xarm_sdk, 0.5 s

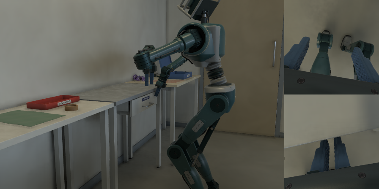R 439 -277 728, 37 0 -93, 0 -100 0, 10. L 336 142 867, 0 -1 -100, 0 -100 1, 75. Base. Camera -267 1683 1048, 39 -91 -15, -92 -39 0
right.set_servo_cartesian([438.5, -276.6, 727.7, -179.7, -21.8, -0.4])
right.set_gripper_position(81)
left.set_servo_cartesian([336.3, 141.8, 866.7, 179.4, -0.3, 0.0])
left.set_gripper_position(578)
base.move(0.0, 0.0, 0.0)

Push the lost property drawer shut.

right.set_servo_cartesian([442.3, -276.7, 727.7, -179.8, -21.9, -0.4])
left.set_servo_cartesian([336.4, 141.7, 866.7, 179.4, -0.2, 0.0])
base.move(-0.1, -0.1, 0.0)
